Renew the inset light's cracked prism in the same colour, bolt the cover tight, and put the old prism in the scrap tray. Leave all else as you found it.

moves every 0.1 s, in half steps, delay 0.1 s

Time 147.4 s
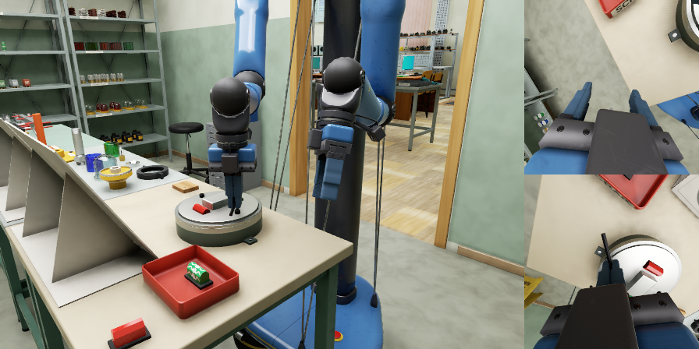C518 R484578434500600500401500511005e490523513 L528566410481592467495533594070e575537496

R490498504500540500500
R490498504500538500500
R492498504500526500500
hold
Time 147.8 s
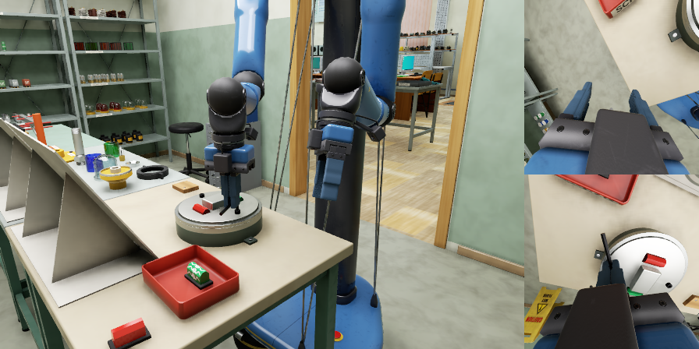C518 R482578434500600500406500533005e489523513 L528566410481592467495533594070e575537496

hold
R500500500500496500500
R504502500500482500517
R504502498500478500500
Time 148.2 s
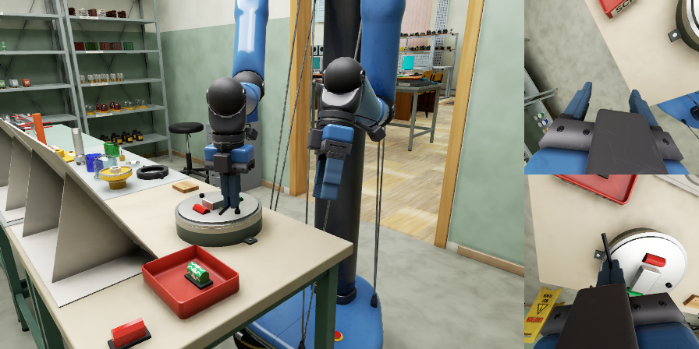C518 R482578434500600500405500530005e489523513 L528566410481592467495533594070e575537496

R504502500502484500500
R504502500502492500500
R502500496502496500500
R498500488498498500500
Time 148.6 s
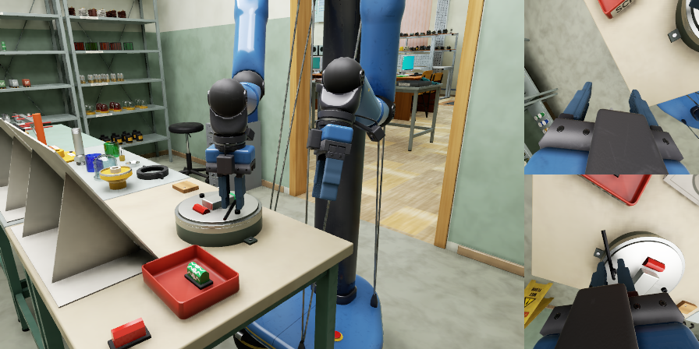C518 R483579433500600501402500520022e489522512 L527566410481592467495533594070e575537496

R497500478492500502500
R495502472492500502500
R493502468492500500500
R493502468492500500500
